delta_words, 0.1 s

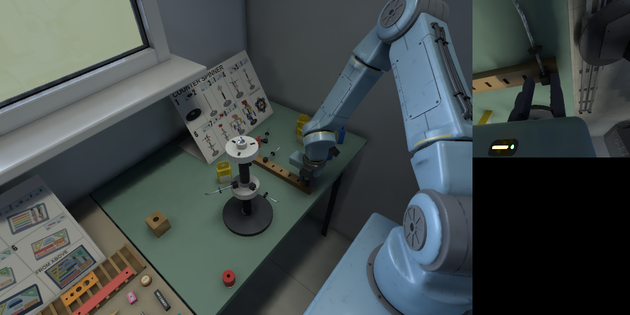R 187 694 594, -1 100 -2, 73 0 -69, 27. Base. Camera 738, -6 69 72, 100 8 0

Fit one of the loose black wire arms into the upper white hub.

R left 2 down 8 away 2 tipaway 1
